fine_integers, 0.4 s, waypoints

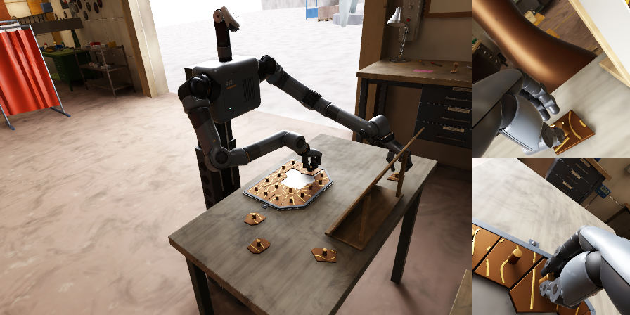R 385 173 43, 1 7 -100, 22 97 7, 4, tips 17 34 123, 24 56 126, 6 52 124, -14 43 57. L 708 373 47, 8 -1 -100, -100 2 -8, 20, tips 17 -29 123, 25 -65 125, 6 -65 125, -13 -40 66. Base. Camera 1073 -907 802, -66 58 -47, 70 71 -10
38494,17334,4331,-3486,-31174,-1102,366,1692,3402,12314,2428,5625,12609,560,5211,12385,-1357,4302,5652,70779,37286,4705,-21644,22058,-900,2016,1671,-2857,12341,2516,-6513,12458,560,-6532,12460,-1311,-4028,6640,0,0,0

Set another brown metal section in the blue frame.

38513,17568,3643,-3440,-31144,-1194,0,2021,5078,11722,2325,4193,12080,560,4892,12242,-1344,4265,5651,70763,37284,2822,-21647,22047,-897,755,1671,-3351,12341,2485,-5691,12465,560,-5698,12468,-1325,-4020,6607,-8,1,1
